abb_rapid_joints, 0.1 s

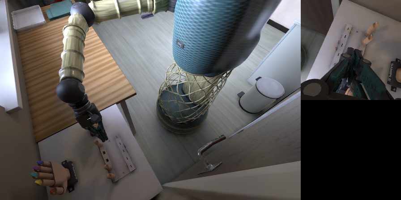R joints 89 19 90 90 -79 -62 -25, 760 198 161, -2 50 -86, 100 5 1, 1. Torso joints 587. Base. Camera 672 472 759, -26 -45 -86, -85 53 -2
MoveAbsJ [88.8,19.3,90.0,90.3,-79.3,-61.7,-24.9], vmax, fine, tool0;
g_MoveTo 0.8;
Set_torso [587.3];
Set_base [0.0,0.0,0.0];

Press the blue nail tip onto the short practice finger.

MoveAbsJ [90.7,23.1,90.9,91.9,-76.7,-63.5,-25.9], vmax, fine, tool0;
g_MoveTo 0.4;
Set_torso [582.7];
Set_base [-0.1,0.0,0.0];
